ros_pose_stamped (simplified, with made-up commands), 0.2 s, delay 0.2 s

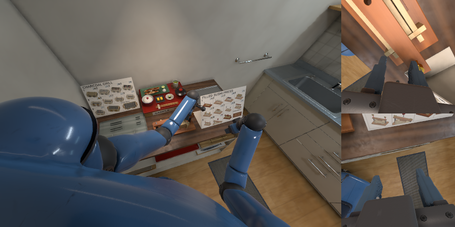R 548 -180 1104, 36 3 -93, 61 -76 21, 64. L 612 108 986, 0 1 -100, 99 -11 0, 42. Base. Head 24 54. Camera 96 29 1716, 54 24 -81, 41 -91 0
right_pose: {position: {x: 0.5476, y: -0.1801, z: 1.1040}, orientation: {x: 0.921, y: 0.343, z: 0.177, w: 0.048}}
right_gripper: {position: 0.0643}
left_pose: {position: {x: 0.6125, y: 0.1084, z: 0.9856}, orientation: {x: -0.746, y: -0.666, z: -0.002, w: 0.002}}
left_gripper: {position: 0.0418}
base: {forward: 0.0000, left: 0.0000, turn_left: 0.000}
head: {pan: 0.420, tilt: 0.943}

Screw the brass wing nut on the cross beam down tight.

right_pose: {position: {x: 0.5482, y: -0.1793, z: 1.1037}, orientation: {x: 0.921, y: 0.343, z: 0.177, w: 0.049}}
left_pose: {position: {x: 0.6382, y: 0.1229, z: 0.9849}, orientation: {x: -0.692, y: -0.722, z: 0.000, w: 0.002}}
base: {forward: 0.0000, left: 0.0001, turn_left: 0.000}
